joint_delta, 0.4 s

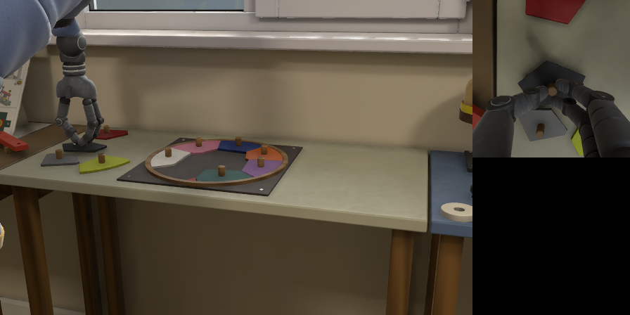R joints 119 -11 -116 96 -55 25 -102, 625 291 34, 0 1 -100, 49 -87 -1, 6, tips 0 -17 176, 15 16 179, -15 9 177. Torso joints 593. Base. Camera -231 -1037 455, 72 63 -31, 65 -76 -2

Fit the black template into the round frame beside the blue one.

R522533524508470523589494t500503500i500496498m500500500 T499 B500500500
